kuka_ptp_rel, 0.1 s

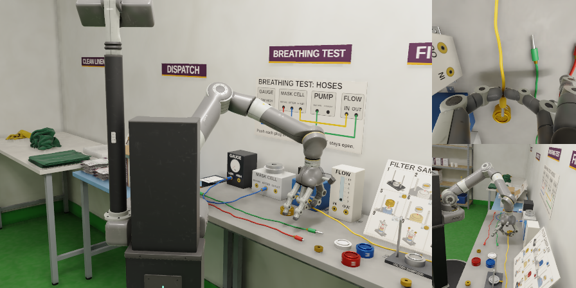R joints 18 51 -69 103 -100 -77 -36, 298 -499 65, 8 -2 -100, -64 76 -7, 2, tips 0 -15 158, 30 114 166, 0 10 160, -30 107 170. Torso joints 713. Base. Camera -1254 -209 616, 98 5 -19, 6 -100 1

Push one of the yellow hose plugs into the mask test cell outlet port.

PTP_REL {A1 -4.78, A2 -2.90, A3 -1.63, A4 4.54, A5 0.18, A6 4.51, A7 -0.38}
GRIP(0.0)
SET_index({index_x 0.0, index_y -3.3, index_z 2.6})
SET_ring({ring_x 0.0, ring_y -0.5, ring_z 0.9})
SET_torso({t1 1.5})
